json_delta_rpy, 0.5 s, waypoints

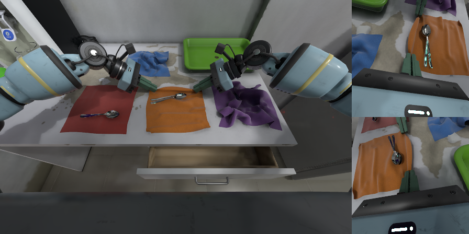R 594 -84 143, 2 76 -65, 100 0 3, 2. L 597 88 142, 3 -76 -65, -100 -1 -4, 2. Base. Head 0 57. Camera 234 0 496, 54 0 -84, 0 -100 0

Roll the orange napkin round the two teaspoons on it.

{"right": {"position": {"x": -11.3, "y": 0.1, "z": 13.3}, "rotation": {"roll": -0.1, "pitch": -6.6, "yaw": 0.0}, "grip": 0.03}, "left": {"position": {"x": -10.2, "y": 0.4, "z": 13.8}, "rotation": {"roll": 0.0, "pitch": -6.3, "yaw": -0.4}, "grip": 0.04}, "base": {"forward": -0.2, "left": 0.2, "turn_left": 0.0}, "head": {"pan": -0.1, "tilt": -0.1}}
